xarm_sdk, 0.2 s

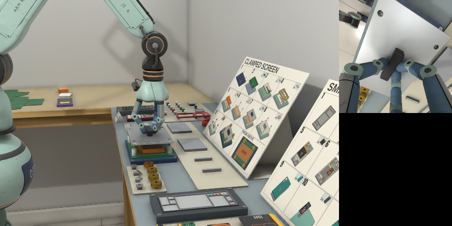R 421 -13 73, -4 3 -100, 100 -3 -4, 9, tips 0 -22 146, 8 4 144, -5 4 145. Base. Camera 250 -1191 410, 18 95 -24, 98 -19 -1
arm.set_servo_cartesian([421.4, -13.5, 73.5, -177.8, -1.4, 88.5])
arm.set_gripper_position(55)
arm.move_thumb(0.0, -22.1, 146.5)
arm.move_index(8.4, 4.1, 143.6)
arm.move_middle(-4.6, 4.1, 144.8)
base.move(0.0, 0.0, 0.0)

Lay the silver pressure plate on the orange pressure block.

arm.set_servo_cartesian([421.3, -13.7, 71.8, -177.8, -1.4, 88.5])
arm.set_gripper_position(0)
arm.move_thumb(0.0, -2.8, 136.7)
arm.move_index(4.3, -6.7, 138.6)
arm.move_middle(0.4, -10.9, 137.1)
base.move(0.0, -0.1, 0.0)
